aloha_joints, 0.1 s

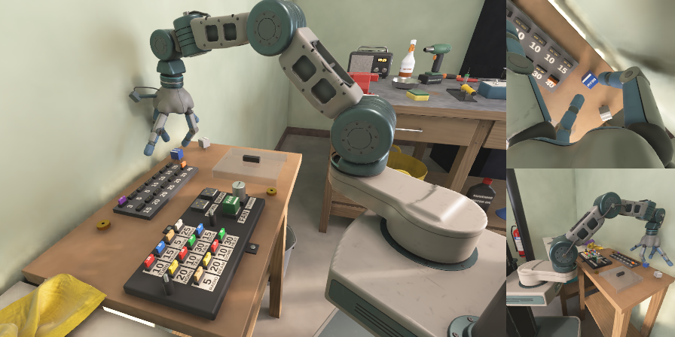R joints 7 -25 40 64 -4 69 84, 710 148 75, 11 6 -99, 47 -88 0, 160, tips 0 -126 136, 30 0 157, 0 127 135, -30 0 157. Torso joints 529. Base. Camera 20 482 387, 63 -60 -50, -69 -72 -2
[0.129, -0.443, 0.693, 1.124, -0.068, 1.202, 1.458, 1.00, 0.000, -0.126, 0.136, 0.030, 0.000, 0.157, 0.000, 0.127, 0.135, -0.030, 0.000, 0.157, 0.529, 0.000, 0.000, 0.000]

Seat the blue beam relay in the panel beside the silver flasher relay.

[0.134, -0.455, 0.706, 1.154, -0.054, 1.143, 1.449, 1.00, 0.000, -0.126, 0.136, 0.030, 0.000, 0.157, 0.000, 0.128, 0.135, -0.030, 0.000, 0.157, 0.529, 0.000, 0.000, 0.000]
